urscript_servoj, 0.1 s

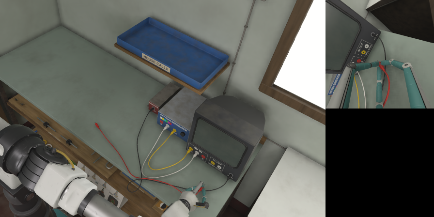R joints 42 88 -95 93 -76 -22 -14, 512 -537 31, 84 -2 -54, -54 1 -84, 8, tips 0 -8 198, 10 4 198, -10 4 198. Torso joints 394. Base. Camera -183 -690 1283, 58 34 -74, 57 -81 8
servoj([0.7303, 1.5444, -1.6619, 1.6194, -1.3308, -0.3898, -0.2446])
rq_move(244)
set_thumb([0.000, -0.008, 0.198])
set_index([0.010, 0.004, 0.198])
set_middle([-0.010, 0.004, 0.198])
set_torso([0.394])
set_base([0.000, 0.000, 0.0000])

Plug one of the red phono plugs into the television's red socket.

servoj([0.7869, 1.4806, -1.6121, 1.5334, -1.6341, -0.2603, -0.0034])
rq_move(255)
set_thumb([0.000, -0.007, 0.198])
set_index([0.000, 0.002, 0.195])
set_middle([0.000, 0.002, 0.195])
set_base([0.000, 0.000, -0.0002])
